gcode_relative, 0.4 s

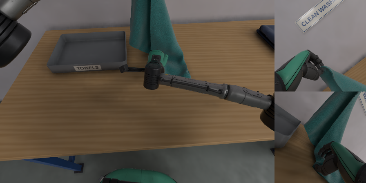R 604 -23 27, 46 -7 -88, 88 -13 47, 33, tips 15 23 124, 21 72 126, 4 72 125, -13 72 122, -28 75 109. L 704 26 374, 58 -1 -82, -82 1 -58, 1, tips 15 -41 122, 21 -58 125, 4 -57 125, -12 -52 121, -27 -54 109. Base. Head 5 45. Camera 150 7 449, 58 6 -81, 9 -100 -1

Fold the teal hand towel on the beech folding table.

T1 G91 G1 X-20.9 Y1.2 Z-0.7 A0.5 B0.5 C0.0 S38.1
T1 M100 (thumb) -1.0 -1.4 -0.6
T2 G91 G1 X0.0 Y0.0 Z0.0 A0.0 B0.0 C0.0 S0.0
